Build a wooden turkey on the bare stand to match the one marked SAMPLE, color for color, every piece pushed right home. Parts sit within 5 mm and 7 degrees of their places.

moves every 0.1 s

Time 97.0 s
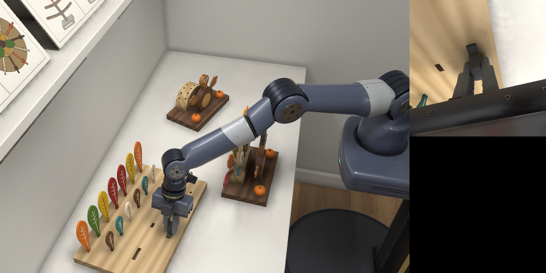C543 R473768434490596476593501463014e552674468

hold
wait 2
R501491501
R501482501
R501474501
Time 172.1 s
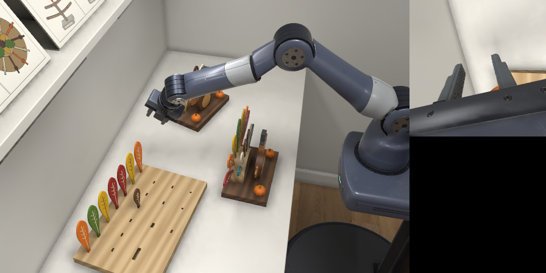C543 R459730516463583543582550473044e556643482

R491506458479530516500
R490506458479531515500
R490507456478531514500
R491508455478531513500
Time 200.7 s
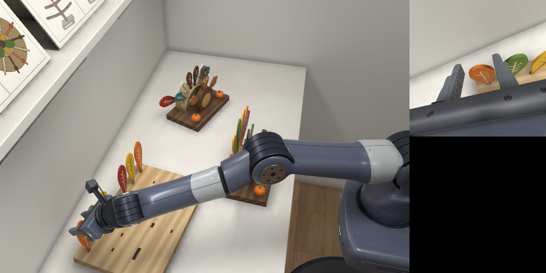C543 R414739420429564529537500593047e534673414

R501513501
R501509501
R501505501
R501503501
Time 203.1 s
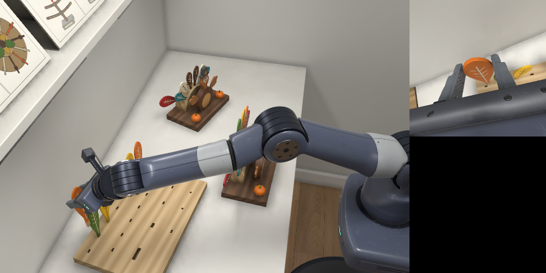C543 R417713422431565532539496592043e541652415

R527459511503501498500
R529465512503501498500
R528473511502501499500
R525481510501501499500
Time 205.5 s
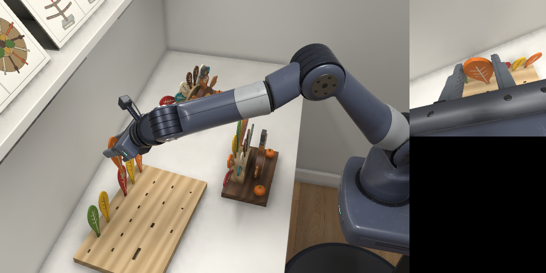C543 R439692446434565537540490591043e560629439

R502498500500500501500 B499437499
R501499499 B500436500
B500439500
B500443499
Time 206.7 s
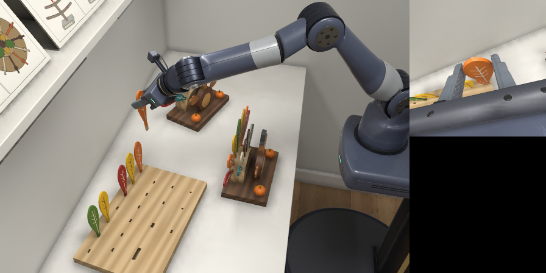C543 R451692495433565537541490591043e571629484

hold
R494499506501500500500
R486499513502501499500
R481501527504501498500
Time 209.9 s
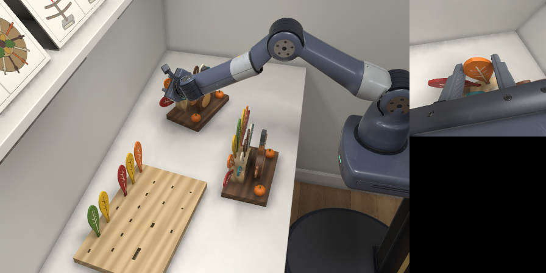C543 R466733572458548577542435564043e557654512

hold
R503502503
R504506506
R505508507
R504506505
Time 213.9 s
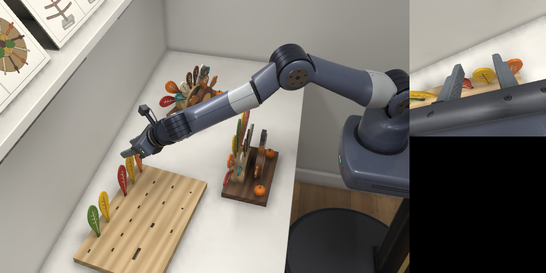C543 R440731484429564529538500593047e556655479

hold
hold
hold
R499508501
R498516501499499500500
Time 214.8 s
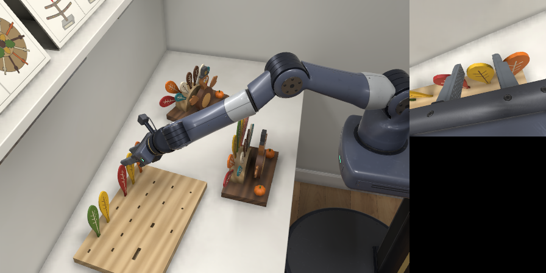C543 R438742485429565527536500593047e553662480

R501509500
R501507501
R501503501
hold
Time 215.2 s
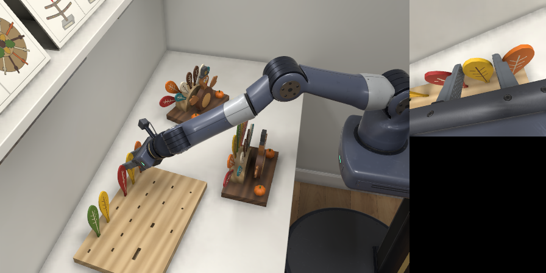C543 R438745485429565527536500593047e553664480

hold
R501498500500500500485
hold
hold
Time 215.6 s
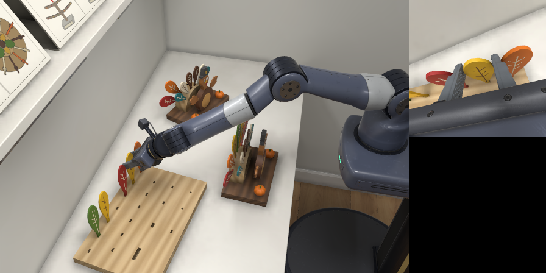C543 R438745485429565527536500593043e553664480

hold
hold
hold
hold
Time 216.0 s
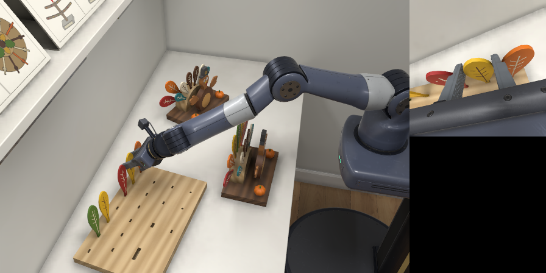C543 R438745484429565527536500593043e553664480

hold
hold
R502489501500499501500
R502479500
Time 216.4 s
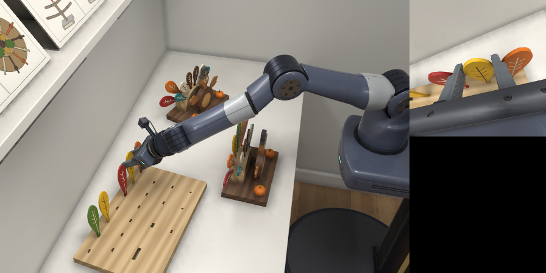C543 R438742485428564527535500594043e553663480

R502470500
R500468502
R493468514501501499500
R486468528503501499500
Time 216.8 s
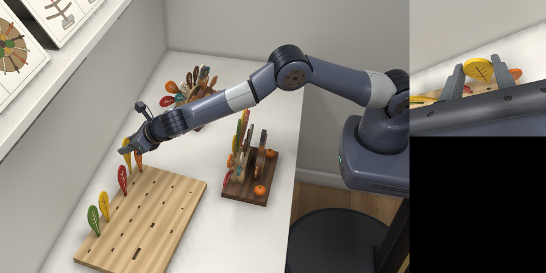C543 R436729488429564528536499593043e555657481

R488472540503502499500
R496474548504503498500
R503477551504503498500
R507480552504503498500
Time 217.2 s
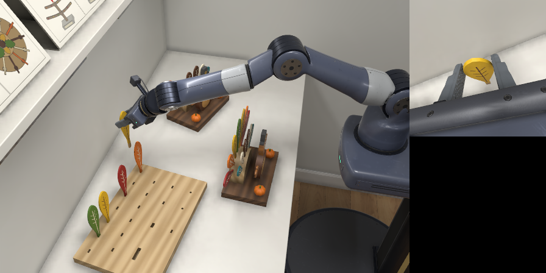C543 R435719508432564534539492592043e555654489

R510483554505503498500
R513484553505503498500
R515486554505503498500
R516487554505504498500
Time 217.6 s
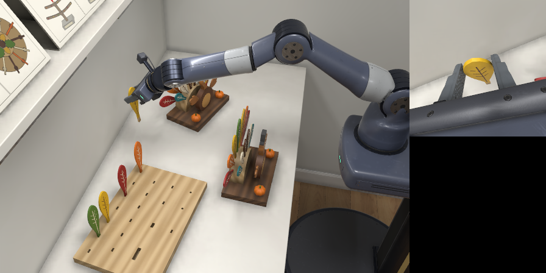C543 R440713532435564542542484589043e558648499

R518490553505504497500
R520492552505504497500
R521493553505504498500
R523495553505503498500
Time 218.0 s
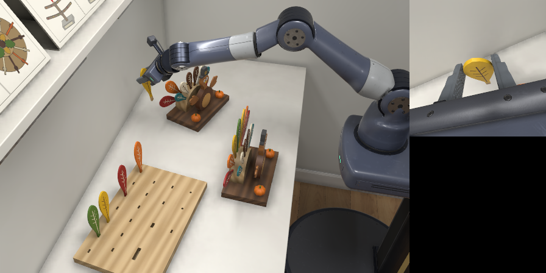C543 R448710551440563549546477586043e561643508

R526498551505503498500
R528501549505503498500
R530506546504503498500
R531510542504503498500
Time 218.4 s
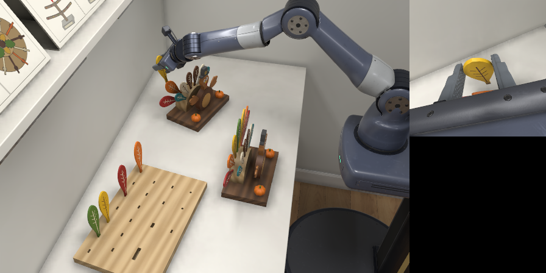C543 R460711573444561556549470582043e566639517

R530515531503503498500
R528518521502502499500
R520514511501501499500
R513510505501501499500
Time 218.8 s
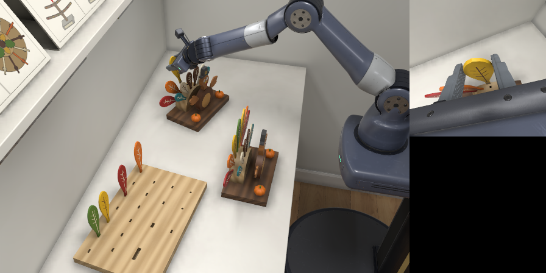C543 R471718582447561559550466580043e569637521

R506505501
hold
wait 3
R501500499
hold
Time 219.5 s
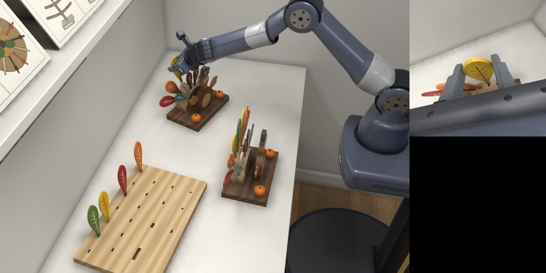C543 R472719583448561560550465579043e569637521

hold
hold
R502502500
R503505500
R504507501
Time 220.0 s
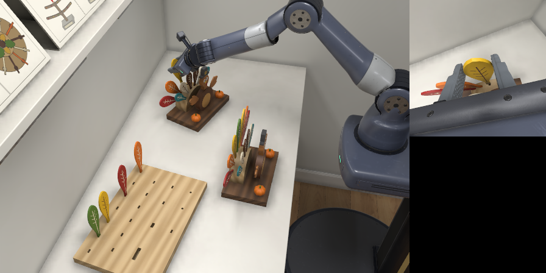C543 R472721582448561560550466579043e568638521

R503507502
R503507503
R502506502
R502504501
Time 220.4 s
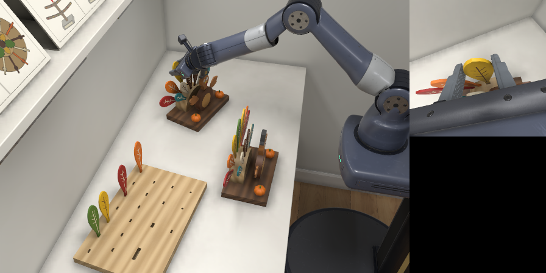C543 R473724583448561560550466579043e568639522

hold
hold
hold
R502503501
R503508503
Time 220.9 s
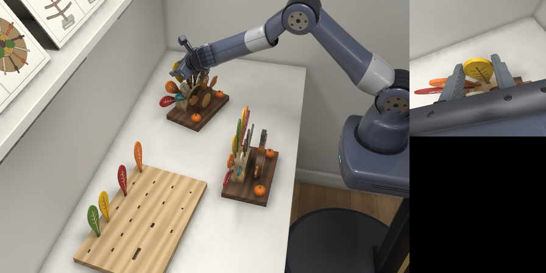C543 R473725583448561560550466579043e568639522

R503510504
R503507503
R502503501
hold
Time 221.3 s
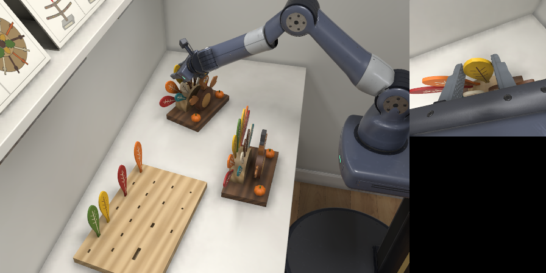C543 R474728584447561560550466579043e567641523

hold
R502501501499500500510
R502500501499500500504
R501499500
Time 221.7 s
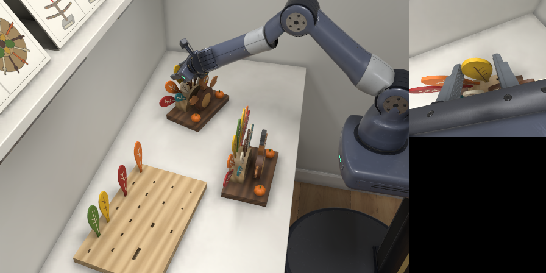C543 R474729585448561559550466579049e567641524

R500496499
R499489497
R498482494
R496473491
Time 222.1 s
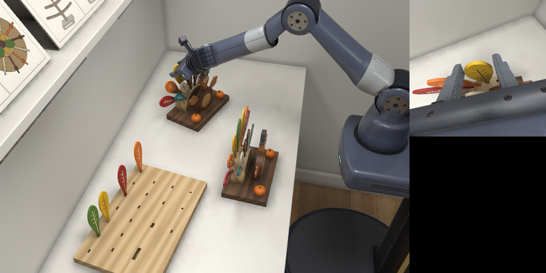C543 R473724583447561559550466579047e568639522

R495470488
R490474476499500501500
R487486462498499501500
R485496453497498501500
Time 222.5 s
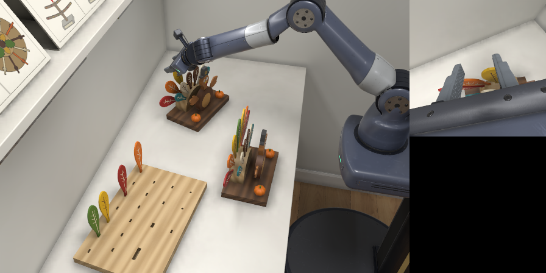C543 R469715573447561558550468580047e569635516

R484501450496498502500
R483504448496497502500
R483506447496497502500
R484506448496497503500
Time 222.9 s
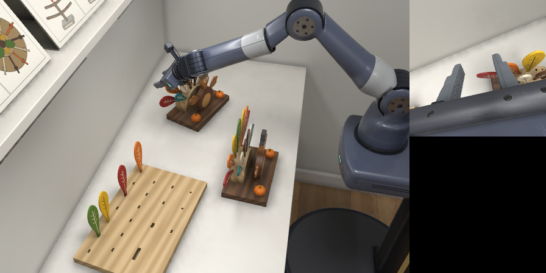C543 R461716551443563553548474584047e566636507

R484506448495497503500
R484507448495497503500
R484508449495497503500
R484508448495496502500
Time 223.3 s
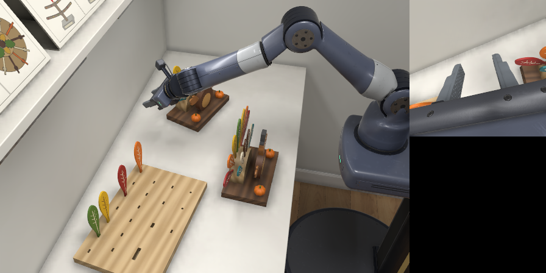C543 R453720528438564546545482587047e562639497

R484507448495496502500
R484508448495496503500
R484508448495497503500
R484508448495497503500
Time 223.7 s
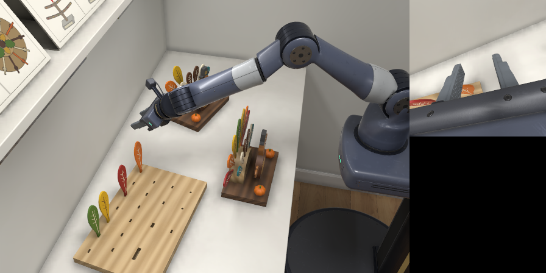C543 R445724505434565538541490590047e559646488

R485509449495497502500
R485510449495497502500
R485509450496497502500
R487508457497498502500
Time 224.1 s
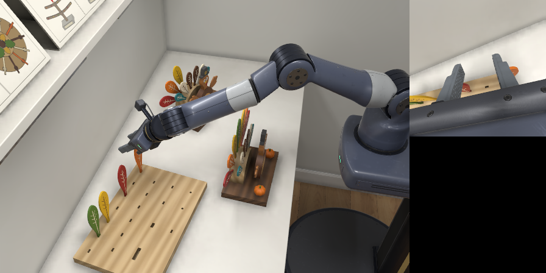C543 R438728483430565531538497592047e555657478

R490507465497498502500
R493506475
R496504486
R499502494
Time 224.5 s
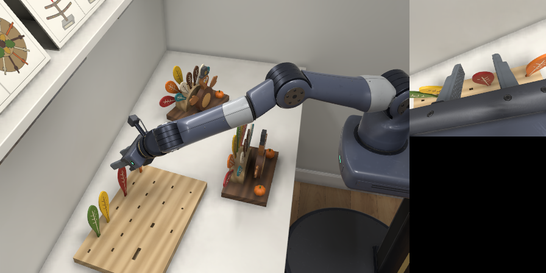C543 R434731472429564528536500593047e554666473

hold
R501498501
hold
R501500501
R501507501
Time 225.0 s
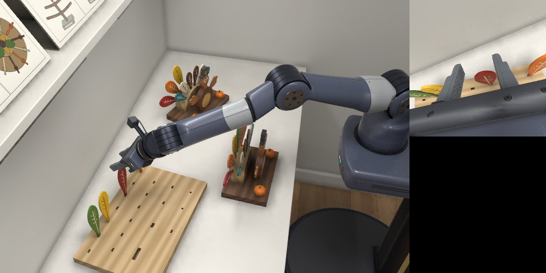C543 R433732471429564528536500593047e554666473

R502515502500500501500
R502521502
R501521501500500501500
R501518501
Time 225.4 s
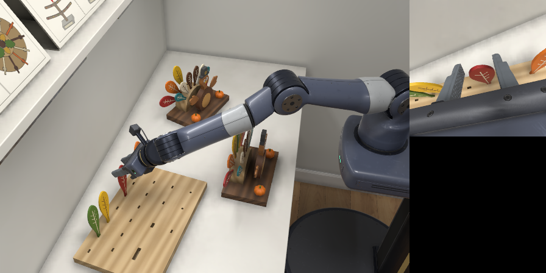C543 R434740471428564528536500593047e552671473

R501513501
R501509501
R501506501
R501503501
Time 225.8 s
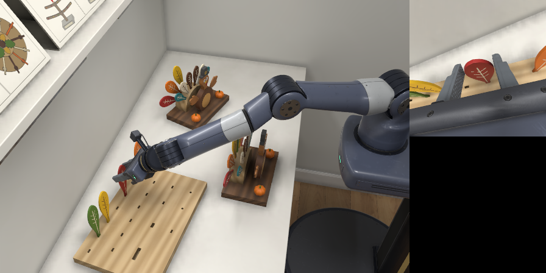C543 R433745472428564528536500593047e552674473

hold
hold
R502498500500500500485
hold
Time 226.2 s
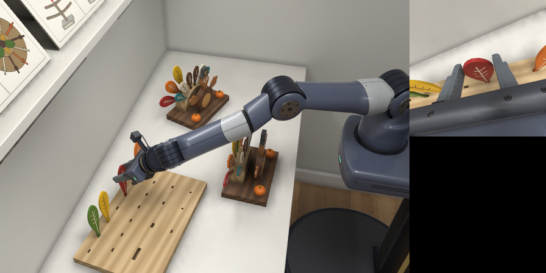C543 R433745472428564528536500593044e552675473

hold
R501499501
hold
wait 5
R501489502
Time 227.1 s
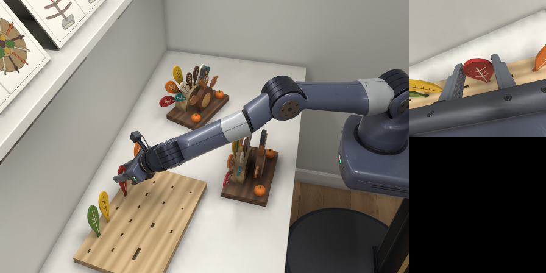C543 R433745472428564528536500593043e552675473

R501479502500499499500
R501470501
R501466501498501500500
R497460505490508504500
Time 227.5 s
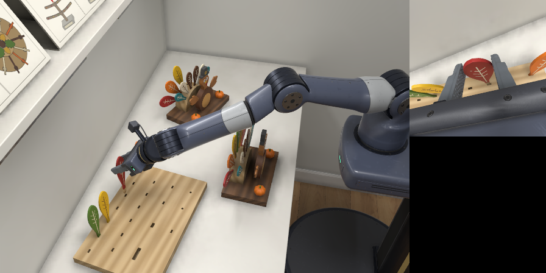C543 R433734472429564527536501593043e553667473

R494455512481515508500
R495454521475519510500
R499455529472521511500
R504460537470523512500
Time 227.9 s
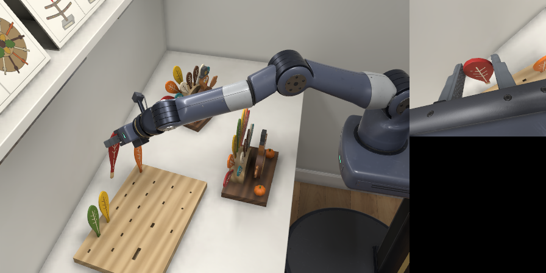C543 R431715480426563525556536574043e555656479

R508467540469524512500
R510474541469524511500
R511479541468523511500
R512483540468523511500
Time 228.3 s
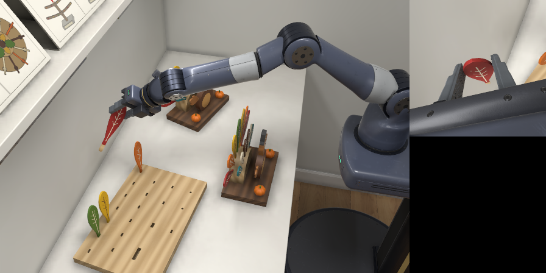C543 R435704497424560522564572526043e561643489

R513485541467523511500
R514487540467522510500
R514489539467522510500
R514491538467522509500
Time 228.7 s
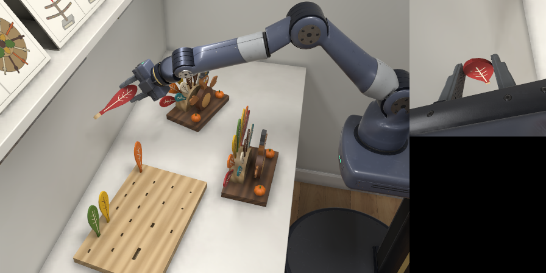C543 R440698514421558520550580467043e566634498

R514493537467522509500
R514494537467521509500
R515495537466521509500
R515496536466521509500
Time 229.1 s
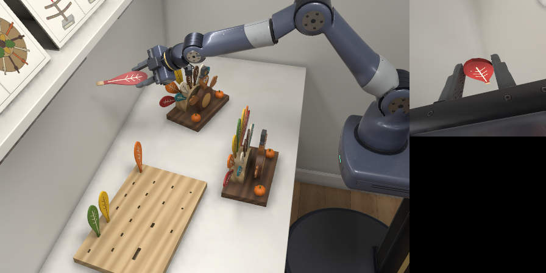C543 R446696530419556517521556420043e571629506

R514497534466521508500
R514497533466520508500
R515498534465519508500
R514498534465519508500
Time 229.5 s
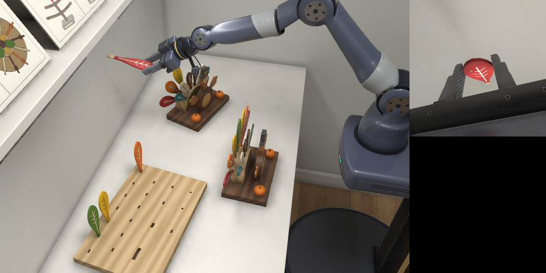C543 R452695543417553515492515401043e575627514

R514499534464519508500
R514500532465519507500
R515500532464519507500
R515501533464519507500
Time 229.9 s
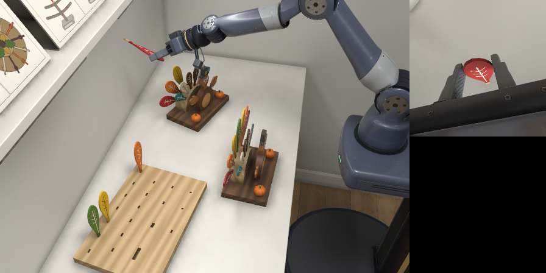C543 R459696559414550512463455419043e578627521

R515502533464518506500
R516503533463517506500
R516502533463517506500
R516503533463517505500
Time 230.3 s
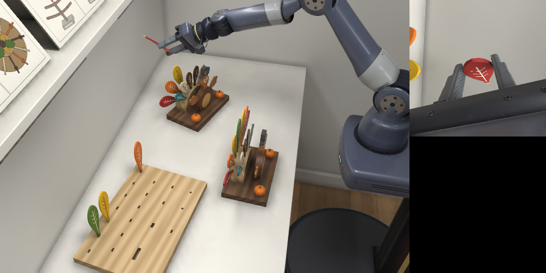C543 R465697572412547509454422459043e580628530

R516505533463517504500
R517506533463517504500
R517506532463517504500
R517506532463516504500
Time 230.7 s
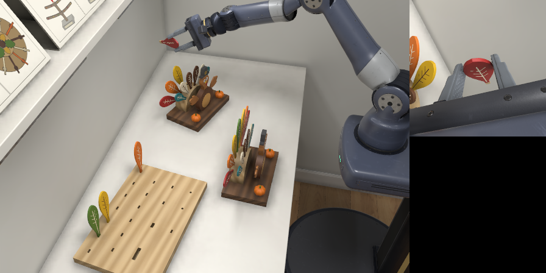C543 R472700588411544506459413527043e583632538

R517507532463516504500
R517509533463516504500
R518509533462515503500
R519511534462515503500
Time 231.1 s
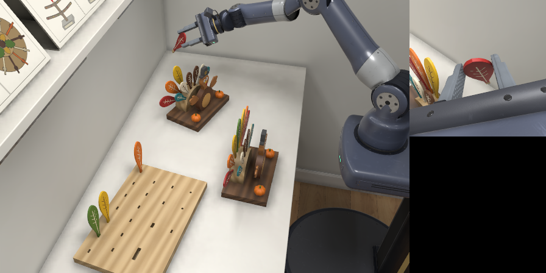C543 R480704602409541503476441577043e585638548

R519513534462515503500
R519514533462514503500
R520515533462513502500
R521518533462513501500
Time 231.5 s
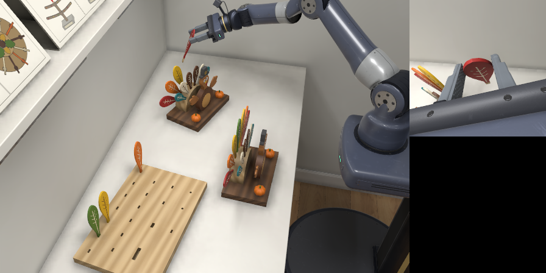C543 R488710617407538500497494600043e588647558

R522521533461514501500
R523525532461513501500
R524530531461513501500
R522535526463512501500
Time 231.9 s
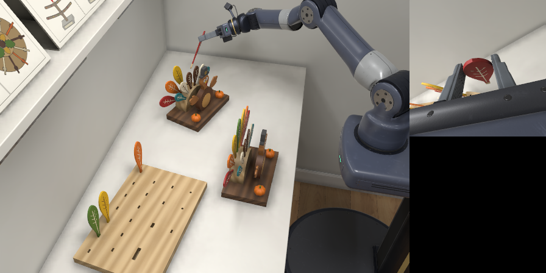C543 R497720629406535497514544589043e592662568

R521539520464511500500
R518538511470509500500
R514533504476508500500
R508524498484505500500
